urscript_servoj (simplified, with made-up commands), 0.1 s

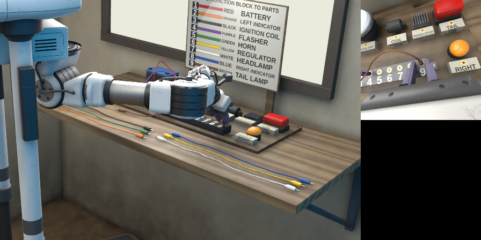R joints 54 94 -97 112 61 -53 49, 832 61 61, 60 22 -77, 35 -94 0, 24. Torso joints 625. Base. Camera -218 -1372 727, 49 80 -36, 86 -51 5
servoj([0.9447, 1.6323, -1.6986, 1.9585, 1.0707, -0.9170, 0.8614])
rq_move(200)
set_torso([0.625])
set_base([0.000, 0.000, 0.0000])

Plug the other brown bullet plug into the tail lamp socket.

servoj([0.9644, 1.6443, -1.6840, 1.9853, 1.0839, -0.9271, 0.8628])
